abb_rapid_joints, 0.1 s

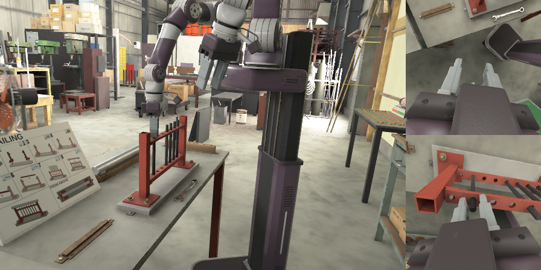R joints -35 52 32 71 1 25 44, 414 66 253, -1 1 -100, -18 -98 -1, 24. L joints 55 3 42 97 25 50 -131, 297 402 472, 18 -30 -94, -85 -52 1, 42. Torso joints 961. Base. Camera 490 1166 527, -23 -94 -24, -97 22 5
T_ROB_R: MoveAbsJ [-35.5,51.5,31.9,71.2,1.2,25.4,44.4], vmax, fine, tool0;
T_ROB_R: g_MoveTo 24.2;
T_ROB_L: MoveAbsJ [54.8,2.6,41.6,97.0,24.6,49.9,-131.0], vmax, fine, tool0;
T_ROB_L: g_MoveTo 41.9;
Set_torso [960.6];
Set_base [0.0,0.0,0.0];

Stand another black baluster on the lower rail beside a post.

T_ROB_R: MoveAbsJ [-35.5,51.5,31.8,71.1,1.3,25.5,44.4], vmax, fine, tool0;
T_ROB_R: g_MoveTo 24.1;
